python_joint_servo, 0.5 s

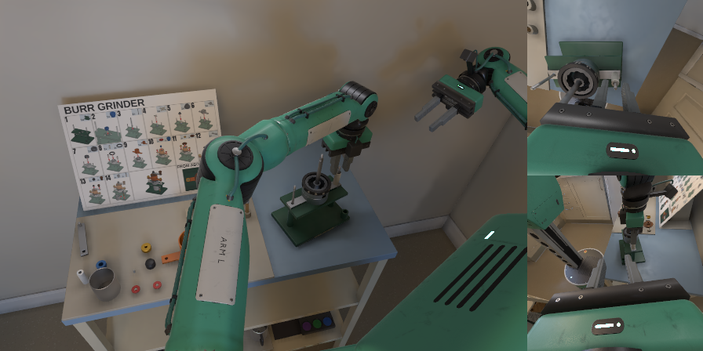R joints 93 47 -84 52 -31 107 -91, 665 -347 303, -31 82 -47, 93 36 1, 36. L joints 100 -10 -102 52 106 -85 -110, 666 -147 173, 0 0 -100, 18 -98 0, 26. Torso joints 581. Base. Camera 26 197 841, 69 -15 -71, -18 -98 3
right.servo_j([1.622, 0.821, -1.465, 0.915, -0.541, 1.868, -1.597])
right.gripper.move(0.036)
left.servo_j([1.752, -0.167, -1.786, 0.902, 1.857, -1.486, -1.926])
left.gripper.move(0.026)
torso.move(0.581)
base.move(0.000, 0.000, 0.000)

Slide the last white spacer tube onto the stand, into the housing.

right.servo_j([1.623, 0.821, -1.465, 0.916, -0.542, 1.867, -1.595])
left.servo_j([1.895, -0.099, -1.734, 0.946, 1.939, -1.599, -1.939])
